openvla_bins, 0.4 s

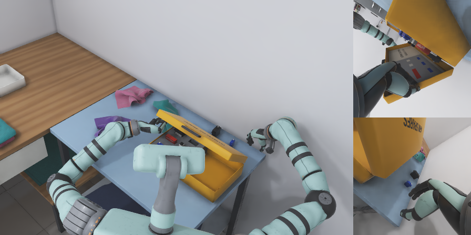R 317 114 1471, 9 66 75, -70 -50 52, 37, tips 13 15 105, 17 64 106, 3 64 106. L -43 0 1472, 65 -61 45, -75 -46 47, 0, tips 13 -32 104, 14 -41 105, 6 -37 54. Base. Camera 1910, 6 -76 -65

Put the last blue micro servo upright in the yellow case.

91 106 162 129 106 110 118 128 128 128 128 128 128 128 128 128 128 128 128 128 128 128 0 128 128 128 128 128 128 128 128 128 128 128 128
